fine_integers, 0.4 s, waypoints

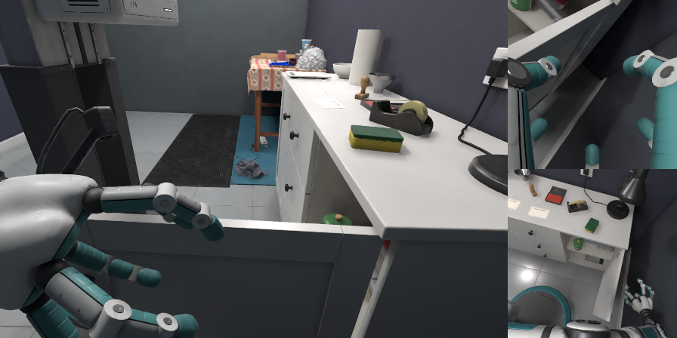R 453 -560 801, 75 27 -60, 15 -96 -25, 111, tips 0 -64 147, 60 -20 146, 37 51 147, -37 51 147, -60 -19 147. Camera 552 -721 1009, -12 88 -46, 99 15 3
45293,-55963,80080,-25738,-337,-12134,11090,0,-6367,14715,5982,-1957,14629,3728,5132,14681,-3735,5105,14685,-6042,-1944,14667

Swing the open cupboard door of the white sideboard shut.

44638,-54863,71788,-25826,169,-12505,11125,0,-6366,14719,5949,-1956,14643,3724,5160,14678,-3701,5160,14713,-6027,-1946,14666
